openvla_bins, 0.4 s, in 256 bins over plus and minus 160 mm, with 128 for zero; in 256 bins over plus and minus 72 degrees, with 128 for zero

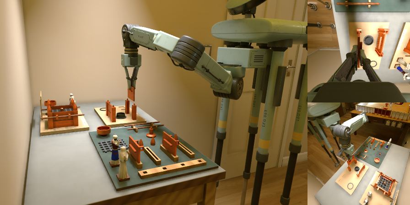R -108 -82 1147, -3 97 25, -91 8 -40, 4. Base. Camera 383, 3 -97 -25

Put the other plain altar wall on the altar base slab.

127 134 131 128 128 128 0 128 128 128
